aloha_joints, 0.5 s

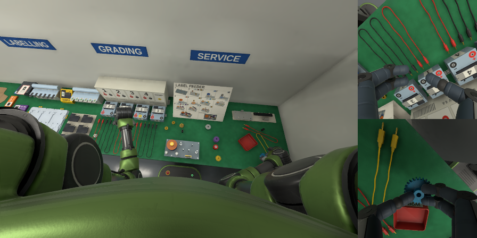R joints 61 -5 86 17 -44 153, 295 -568 79, -1 0 -100, -73 68 0, 10, tips 0 -14 129, 12 15 131, -12 13 131. L joints 19 -10 106 -22 -62 -145, 425 378 168, 0 0 -100, 65 76 0, 28, tips 0 23 129, 12 -22 131, -12 -22 130. Torso joints 827. Base. Camera 93 5 1010, 42 4 -91, 10 -100 0
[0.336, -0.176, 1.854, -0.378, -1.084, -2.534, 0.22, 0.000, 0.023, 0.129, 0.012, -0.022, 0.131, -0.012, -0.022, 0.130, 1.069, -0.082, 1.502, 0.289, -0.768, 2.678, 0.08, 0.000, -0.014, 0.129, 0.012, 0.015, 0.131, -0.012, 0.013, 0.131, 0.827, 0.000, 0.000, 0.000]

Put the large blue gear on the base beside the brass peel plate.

[0.336, -0.175, 1.853, -0.377, -1.084, -2.534, 0.22, 0.000, 0.023, 0.129, 0.012, -0.022, 0.131, -0.012, -0.021, 0.130, 0.849, -0.216, 1.778, 0.488, -1.041, 2.321, 0.00, 0.000, -0.011, 0.128, 0.012, 0.011, 0.129, -0.012, 0.009, 0.129, 0.827, 0.000, 0.000, 0.000]
